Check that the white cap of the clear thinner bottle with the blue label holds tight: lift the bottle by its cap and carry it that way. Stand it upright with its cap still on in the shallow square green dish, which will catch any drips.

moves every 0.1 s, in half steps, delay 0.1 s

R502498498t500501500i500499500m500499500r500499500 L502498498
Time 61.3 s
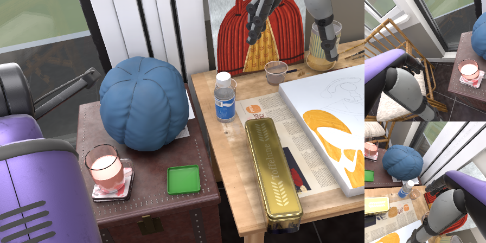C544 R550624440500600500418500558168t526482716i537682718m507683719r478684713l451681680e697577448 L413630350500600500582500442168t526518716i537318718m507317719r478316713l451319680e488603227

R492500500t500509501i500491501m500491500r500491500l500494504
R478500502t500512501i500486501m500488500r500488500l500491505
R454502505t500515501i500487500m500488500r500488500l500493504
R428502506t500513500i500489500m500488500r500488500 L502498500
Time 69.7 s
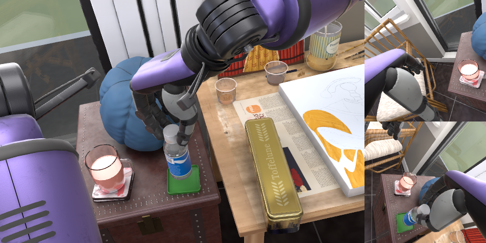C544 R475642390499600501419498558029t526553717i537608720m507607719r478602713l452606691e610574433 L413630350500600500582500442168t526518716i537318718m507317719r478316713l451319680e488603227

R502508502
R502502500
hold
hold
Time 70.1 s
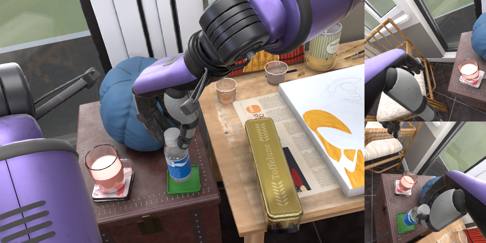C544 R475645391498600501419498558029t526553717i537608720m507607719r478602713l452606691e611575433 L413630350500600500582500442168t526518716i537318718m507317719r478316713l451319680e488603227

hold
hold
R502502498
R502506498
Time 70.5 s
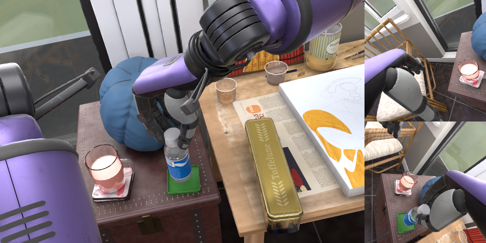C544 R475645391498600501419498558029t526553717i537608720m507607719r478602713l452606691e611575433 L413630350500600500582500442168t526518716i537318718m507317719r478316713l451319680e488603227

R502508498t504521495m500494498
R502506500
R502506500
R502506500
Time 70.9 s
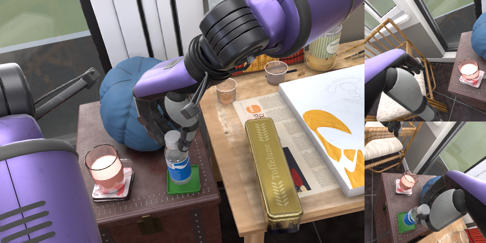C544 R475647390498600501419498558029t526553717i537608720m507607719r478602713l452606691e611575433 L413630350500600500582500442168t526518716i537318718m507317719r478316713l451319680e488603227

R502508498
R502506498
R502504498
R502502498
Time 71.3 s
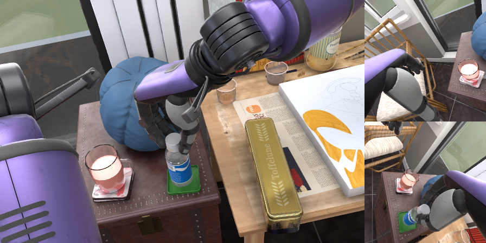C544 R475649390498600501419498558029t526553717i537608720m507607719r478602713l452606691e612576432 L413630350500600500582500442168t526518716i537318718m507317719r478316713l451319680e488603227

R502504498
R502504500
R502504500
R502502500
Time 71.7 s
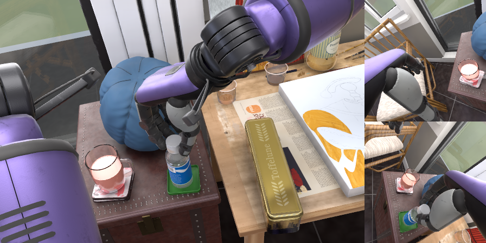C544 R475650390498600501419498558029t526553717i537608720m507607719r478602713l452606691e612577432 L413630350500600500582500442168t526518716i537318718m507317719r478316713l451319680e488603227

R502504498
R502506498
R502508498
R502498500
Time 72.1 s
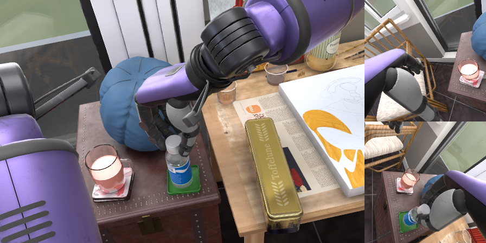C544 R475651390498600501419498558028t526553717i537608720m507607719r478602713l452606691e612577432 L413630350500600500582500442168t526518716i537318718m507317719r478316713l451319680e488603227

hold
hold
hold
hold
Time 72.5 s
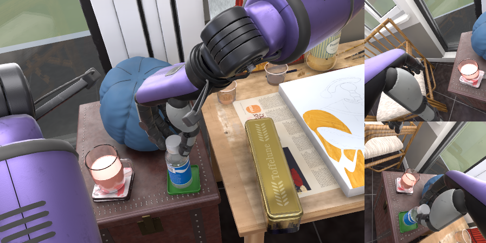C544 R475650390498600501419498558028t526553717i537608720m507607719r478602713l452606691e612577432 L413630350500600500582500442168t526518716i537318718m507317719r478316713l451319680e488603227

hold
Rt502512497i499491497m500496499
Rt500502500i500498500m500499500
Rt500499500i500501500m500501500r500501500l500501500
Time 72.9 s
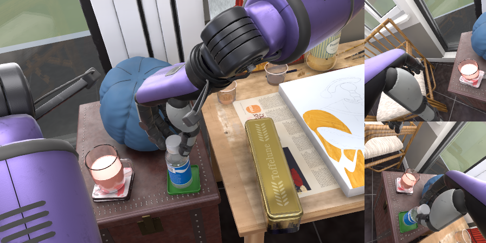C544 R475650390498600501419498558029t526553718i537609720m507607719r478602713l452606691e612577432 L413630350500600500582500442168t526518716i537318718m507317719r478316713l451319680e488603227

Rt500498500i500502500m500503500r500503500l500503500
Rt500497500i500503500m500504500r500505500l500505500
Rt500494500i500507500m500508500r500509500l500509500
Rt500487500i500515500m500515500r500519500l501515500
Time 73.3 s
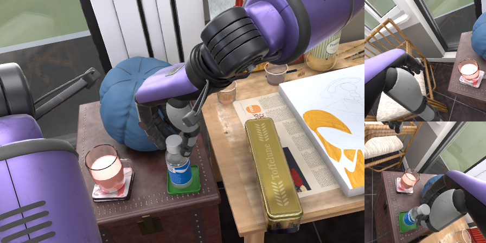C544 R475651390498600501419498558036t526549718i538612720m507611720r478606713l452610691e612577432 L413630350500600500582500442168t526518716i537318718m507317719r478316713l451319680e488603227

Rm500514500r500519500l501516500
Rt500493500i499508500l500514500
hold
hold
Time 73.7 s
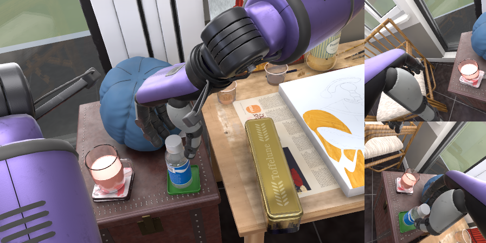C544 R475651390498600501419498558062t526538718i537626720m507626720r478626713l452629691e612577432 L413630350500600500582500442168t526518716i537318718m507317719r478316713l451319680e488603227

hold
R502494498
R502482498
R502466498
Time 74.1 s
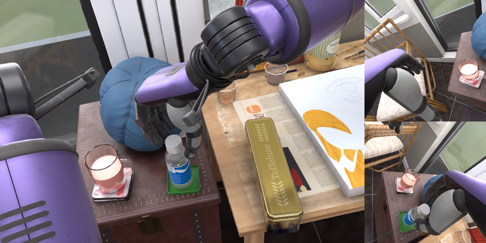C544 R475650390498600501419498558063t526537718i537626720m507626720r478627713l452630691e612577432 L413630350500600500582500442168t526518716i537318718m507317719r478316713l451319680e488603227

R502448500
R504432499
R508418500e483472507
R515414501
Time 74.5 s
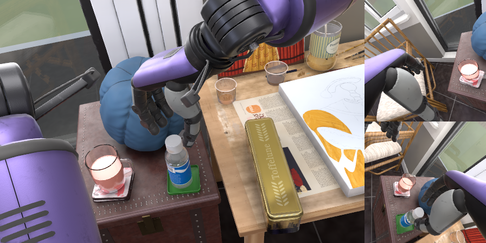C544 R475638390497600501419497558063t526537718i537626720m507626720r478627713l452630691e611572435 L413630350500600500582500442168t526518716i537318718m507317719r478316713l451319680e488603227

R527422503
R538434505
R540450504
R533466504
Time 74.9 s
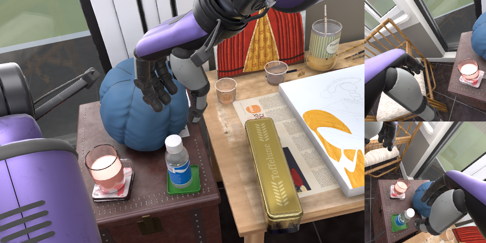C544 R481622391496600501419496558062t526537718i537626720m507626720r478627713l452630691e612566439 L413630350500600500581500442168t526518716i537318718m507317719r478316713l451319680e488603227

R523480504
R515488501
R508494500
hold
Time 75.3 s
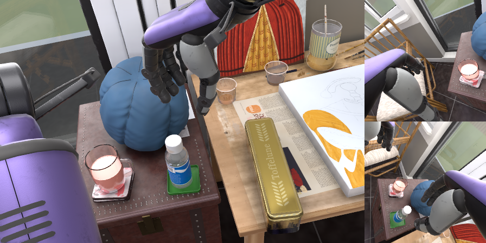C544 R485618392497600501419497558062t526537718i537626720m507626720r478627713l452630691e615564442 L413630350500600500582500442168t526518716i537318718m507317719r478316713l451319680e488603227

R502498498
hold
hold
hold
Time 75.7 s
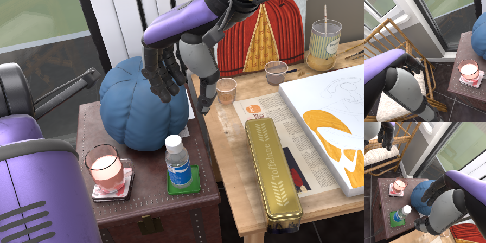C544 R485618392498600501419498558062t526537718i537626720m507626720r478627713l452630691e615563442 L413630350500600500582500442168t526518716i537318718m507317719r478316713l451319680e488604227

hold
hold
hold
hold
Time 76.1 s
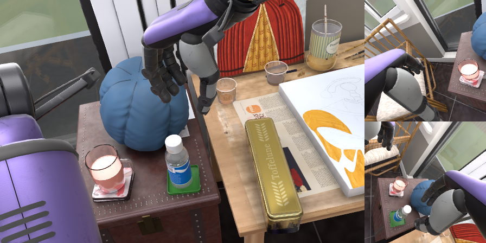C544 R485618392498600501419498558062t526537718i537626720m507626720r478627713l452630691e614563442 L413630350500600500582500442168t526518716i537318718m507317719r478316713l451319680e488604227

hold
hold
hold
hold
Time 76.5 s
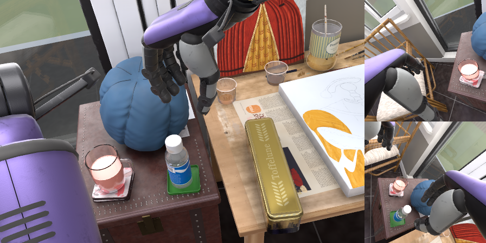C544 R485618392498600501419498558062t526537718i537626720m507626720r478627713l452630691e614563442 L413630350500600500582500442168t526518716i537318718m507317719r478316713l451319680e488604227

hold
hold
hold
hold
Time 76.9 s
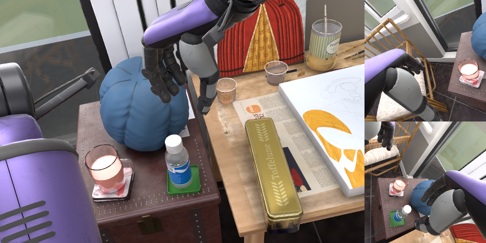C544 R485618392498600501419498558062t526537718i537626720m507626720r478627713l452630691e614563442 L413630350500600500582500442168t526518716i537318718m507317719r478316713l451319680e488603227

done
